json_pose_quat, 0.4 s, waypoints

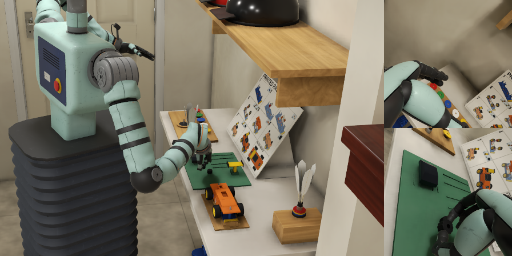R 363 -220 838, 0 1 -100, 88 47 0, 7, tips 15 25 90, 15 51 91, 5 37 57. L 428 298 1106, 35 -90 -25, -84 -42 34, 81, tips 13 10 103, 18 -89 104, 3 -89 105. Base. Camera -619 -1516 1747, 53 74 -42, 82 -57 3
{"right": {"position": [0.363, -0.220, 0.838], "rotation": [0.003, -0.516, -0.857, -0.004], "gripper": 0.007, "thumb": [0.015, 0.025, 0.090], "index": [0.015, 0.051, 0.091], "middle": [0.005, 0.037, 0.057]}, "left": {"position": [0.428, 0.298, 1.106], "rotation": [0.429, 0.723, -0.324, 0.435], "gripper": 0.081, "thumb": [0.013, 0.010, 0.103], "index": [0.018, -0.089, 0.104], "middle": [0.003, -0.089, 0.105]}, "base": [0.000, 0.000, 0.000]}

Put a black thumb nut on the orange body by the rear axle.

{"right": {"position": [0.339, -0.310, 0.873], "rotation": [0.003, -0.638, -0.770, 0.000], "gripper": 0.000, "thumb": [0.015, 0.030, 0.088], "index": [0.016, 0.045, 0.089], "middle": [0.005, 0.037, 0.054]}, "left": {"position": [0.428, 0.297, 1.106], "rotation": [0.428, 0.723, -0.324, 0.435]}, "base": [0.000, 0.000, 0.001]}
